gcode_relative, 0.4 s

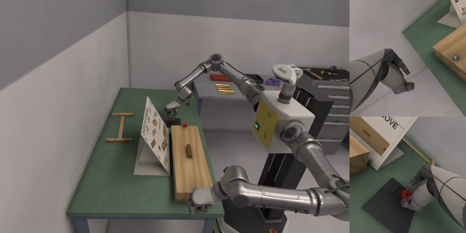R 641 -346 27, 0 0 -100, 99 10 0, 14, tips 15 29 134, 16 70 135, 7 48 68, -11 47 60. L 598 478 102, 0 0 -100, -100 8 0, 14, tips 15 -29 134, 16 -72 135, 7 -47 80, -11 -43 71. Base. Camera 799 1021 866, -12 -85 -51, -99 10 7

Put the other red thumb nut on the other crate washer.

T1 G91 G1 X-5.5 Y7.5 Z39.0 A0.4 B0.4 C-0.7 S0.0
